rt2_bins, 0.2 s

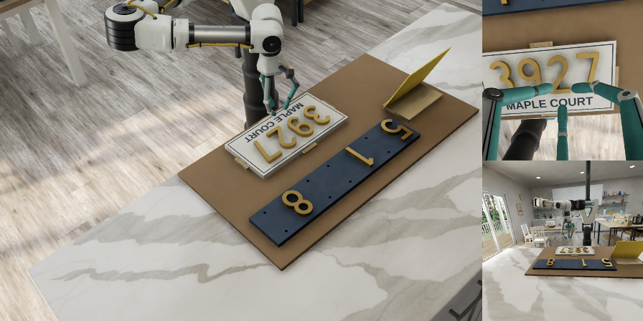R 369 -244 175, 1 4 -100, -59 -81 -4, 32, tips 0 -22 200, 19 11 199, -19 11 200. Base. Camera 1265 -1029 1177, -57 40 -71, 65 75 -10

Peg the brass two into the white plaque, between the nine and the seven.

1 128 128 128 128 128 128 209 128 128 128 128 128 128 128 128 128 128 128 128
